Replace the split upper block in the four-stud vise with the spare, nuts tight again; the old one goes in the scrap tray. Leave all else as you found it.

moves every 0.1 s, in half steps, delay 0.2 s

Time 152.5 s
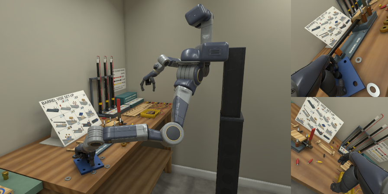C511 R504558600500600500407500537069t515505625i524589626m506589626r490540566l479539559e582515647 L430621459489598515561519423021t517478606i517428608m506457571r490460566l479461560e525579435

Lt500502500i501505500
Li501505500
Li501505500
Li501505500
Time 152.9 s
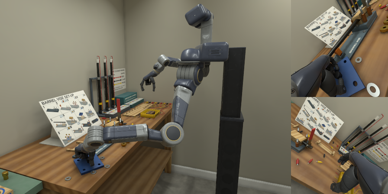C511 R504558600500600500407500537069t515505625i524589626m506589626r490540566l479539559e582515647 L430621459489598515561519423016t517476607i518435608m506456571r490460566l479461560e525579435

Li500505500
Li500505500
Li500505500
Lt500498500i501502499
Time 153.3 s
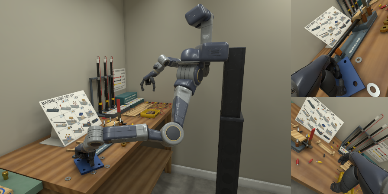C511 R504557600500600500407500537069t515505625i524589626m506589626r490540566l479539559e582515647 L430621459489598515561519423014t517477606i518441608m506456571r490460566l479461560e525579435

Lt501490497i502508495m500500501r500499498l500500498
Lt501482494i503514490m500500499r500500497l500500497
Lt502478491i504519486m500500497r500500497
L504510501t501481491m500500497r500500497l501500497
Lt502479490i505523485m500500497r500500497
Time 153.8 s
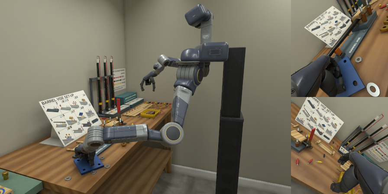C511 R504557600500600500407500537069t515505625i524589626m506589626r490540566l479539559e582515647 L430621459489598515561518423008t518472606i519443608m506456569r490460564l479461558e525579435

Li505522485m500500498r500500497l501499498
Lt501481489m500500498r500500497l500500498
hold
Lr500499497l500500498
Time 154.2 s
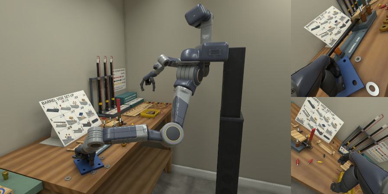C511 R504557600500600500407500537069t515505625i524589626m506589626r490540566l479539559e582515647 L430622459489598515561518423006t518470607i519444608m506455565r490460561l479460555e525579435

L503502501
L503500503497500497500
L503498503m500500499r499499499l500499499
L503494503494502495500
